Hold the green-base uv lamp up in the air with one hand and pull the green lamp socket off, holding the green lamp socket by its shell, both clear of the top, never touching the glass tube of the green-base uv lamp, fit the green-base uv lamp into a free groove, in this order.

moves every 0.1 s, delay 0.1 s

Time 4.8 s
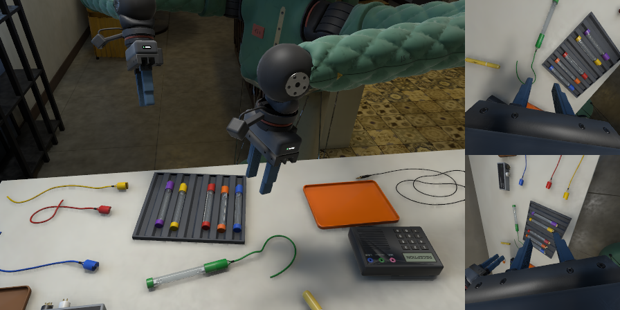C538 R453597418509585448456550575042e390565560 L511611367485599494455498589040e639549421

R507504448487507496500 L470536470497507504500e460510484
R507503450487507496500 L474542475497507504500e464516485
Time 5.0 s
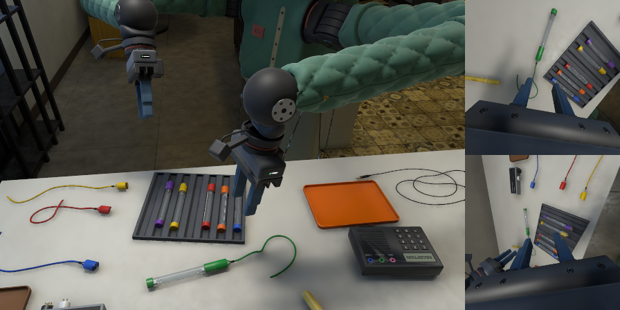C538 R455598404509579439463559571042e395570551 L503620359481598494461499592040e628550417

R507503450487507496500 L480542481497507504500e472524486
R507503450487507496500 L486536488497506504500e481529488
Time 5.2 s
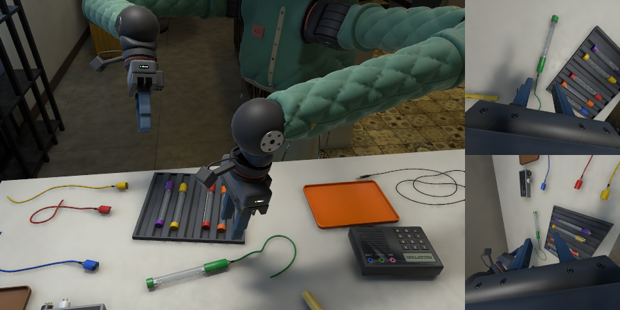C538 R456599395508574434467565569042e397571548 L499628355479598493465499594040e625552415

R507502449487507497500 L493526494498504503500e487524491
R507502449486507497500 L498517499
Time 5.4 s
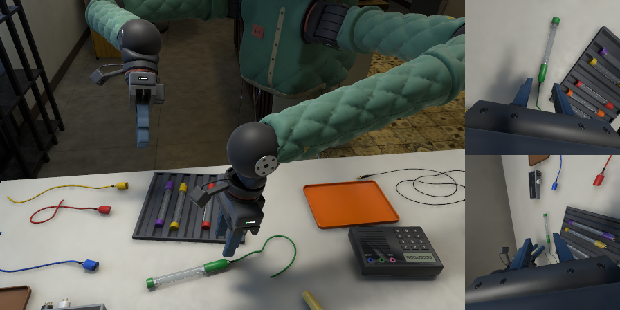C538 R457601382506567426473573563042e403576539 L496636352476597493469500595040e622559413

R506502453486507496500 L499507501499501501500
R504502459487507496500 L500502502
